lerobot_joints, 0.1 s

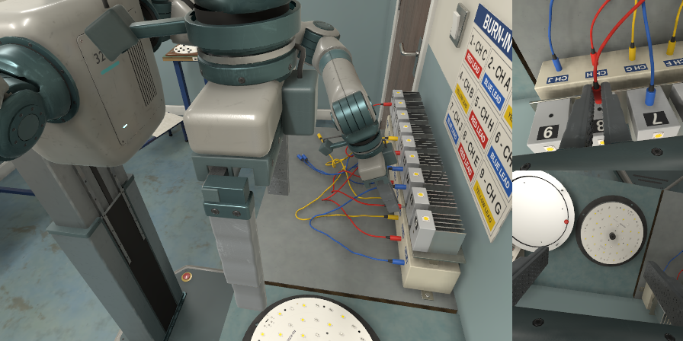R joints -22 132 31 121 -55 73 -135, 463 -332 473, 0 0 -100, 0 100 0, 128. L joints 72 23 -90 102 48 -83 81, 663 53 156, 42 0 -91, 1 100 0, 11. Torso joints 832. Base. Camera 522 -538 720, -22 75 -62, 97 21 -9
{"right_j1.pos": -22.1, "right_j2.pos": 132.3, "right_j3.pos": 31.2, "right_j4.pos": 121.1, "right_j5.pos": -54.8, "right_j6.pos": 72.8, "right_j7.pos": -134.7, "right_grip.pos": 100, "left_j1.pos": 72.0, "left_j2.pos": 23.1, "left_j3.pos": -89.6, "left_j4.pos": 102.0, "left_j5.pos": 47.7, "left_j6.pos": -82.7, "left_j7.pos": 81.0, "left_grip.pos": 9, "t1.pos": 831.6, "forward.pos": 0.0, "left.pos": 0.0, "turn_left.pos": 0.0}

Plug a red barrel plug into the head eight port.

{"right_j1.pos": -22.1, "right_j2.pos": 132.3, "right_j3.pos": 31.2, "right_j4.pos": 121.1, "right_j5.pos": -54.8, "right_j6.pos": 72.8, "right_j7.pos": -134.7, "right_grip.pos": 100, "left_j1.pos": 72.1, "left_j2.pos": 22.9, "left_j3.pos": -89.4, "left_j4.pos": 101.1, "left_j5.pos": 48.1, "left_j6.pos": -82.4, "left_j7.pos": 80.4, "left_grip.pos": 0, "t1.pos": 831.6, "forward.pos": -0.1, "left.pos": 0.0, "turn_left.pos": 0.0}
